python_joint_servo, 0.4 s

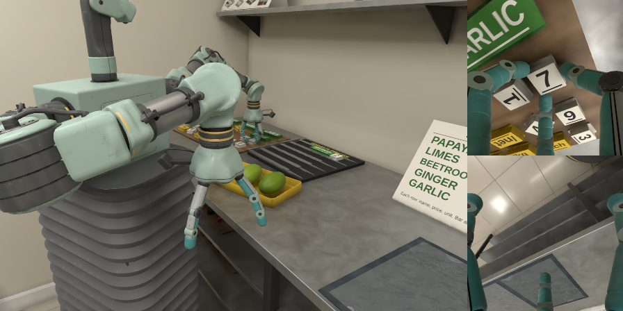R joints 100 31 -82 110 -120 122 129, 439 -109 189, 0 0 -100, 0 100 0, 142, tips 0 -82 147, 71 41 147, -71 41 147. L joints 54 118 -100 72 -75 68 -97, 32 776 29, 0 0 -100, 93 -36 0, 41, tips 0 28 147, 25 -14 147, -25 -14 147. Torso joints 345. Base. Camera 751 -554 523, -49 79 -36, 85 53 0
right.servo_j([1.737, 0.536, -1.436, 1.920, -2.097, 2.137, 2.244])
right.gripper.move(0.142)
right.move_thumb(0.000, -0.082, 0.147)
right.move_index(0.071, 0.041, 0.147)
right.move_middle(-0.071, 0.041, 0.147)
left.servo_j([0.936, 2.059, -1.739, 1.252, -1.307, 1.178, -1.699])
left.gripper.move(0.041)
left.move_thumb(0.000, 0.028, 0.147)
left.move_index(0.025, -0.014, 0.147)
left.move_middle(-0.025, -0.014, 0.147)
torso.move(0.345)
base.move(0.000, 0.000, 0.000)

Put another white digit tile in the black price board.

left.servo_j([0.928, 2.068, -1.727, 1.259, -1.310, 1.185, -1.699])
left.gripper.move(0.022)
left.move_thumb(0.000, 0.018, 0.143)
left.move_index(0.013, -0.008, 0.142)
left.move_middle(-0.013, -0.008, 0.142)
